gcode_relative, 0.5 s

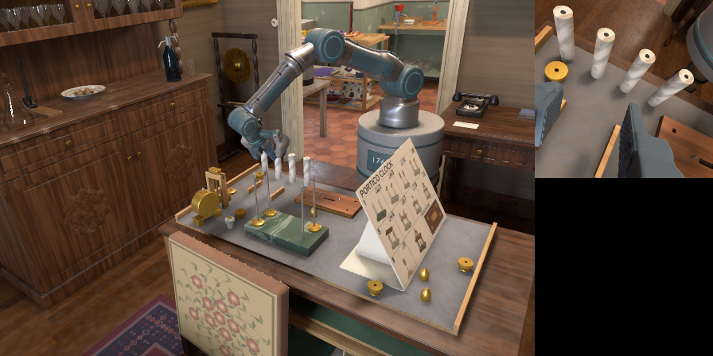R 484 -317 176, -66 -3 -75, -15 99 9, 56. Base. Camera 1614 504 796, -71 -54 -45, -58 81 -6

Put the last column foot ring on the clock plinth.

G91 G1 X-0.1 Y0.4 Z0.2
M100 (base) -1.8 -73.6 -0.1
